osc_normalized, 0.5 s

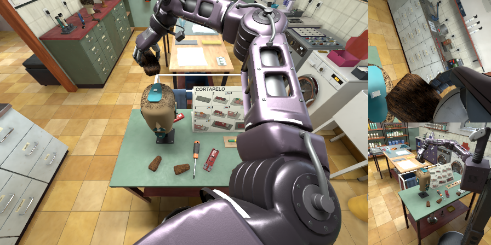R 604 -223 1370, 29 -6 -96, 17 99 -1, 50, tips 12 7 104, 20 70 105, 5 69 105, -9 36 47, -18 35 43. Base. Head -35 53. Camera 113 -46 1649, 49 -34 -80, -57 -82 0

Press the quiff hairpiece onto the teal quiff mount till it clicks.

[-0.011, 0.155, -0.004, 0.143, 0.290, -0.464, 0.14, 0.000, 0.000, 0.000, 0.000, 0.000, 0.000, 0.000, 0.000, 0.000, 0.000, 0.000, 0.000, 0.000, 0.000, 0.000, 0.000, 0.000, 0.000, 0.000, 0.000]
